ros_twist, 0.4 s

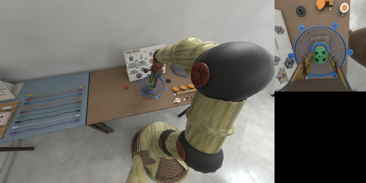R 484 -23 150, 0 1 -100, -100 -3 0, 56. Base. Camera 42 182 791, 51 -8 -86, -15 -99 0

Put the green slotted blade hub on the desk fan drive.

twist: {linear: {x: -0.001, y: -0.002, z: -0.024}, angular: {x: 0.00, y: 0.00, z: 0.00}}
gripper: {position: 0.050}
cmd_vel: {linear: {x: 0.000, y: 0.000}, angular: {z: 0.000}}
